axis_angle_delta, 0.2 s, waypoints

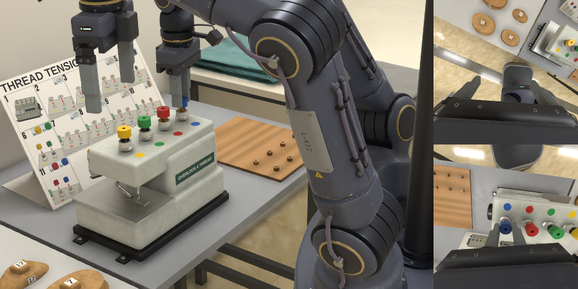R 474 -205 240, 0 0 -100, 14 99 0, 26. L 424 223 430, 0 0 -100, 0 -100 0, 110. Base. Camera -12 1118 808, 27 -86 -43, -96 -28 -3

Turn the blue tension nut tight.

right position: 0.0 0.0 -0.1; rotation: -0.09 0.15 0.98 0.3; gripper: 4.1
left position: 0.0 0.0 0.0
base: 0.0 0.0 0.0
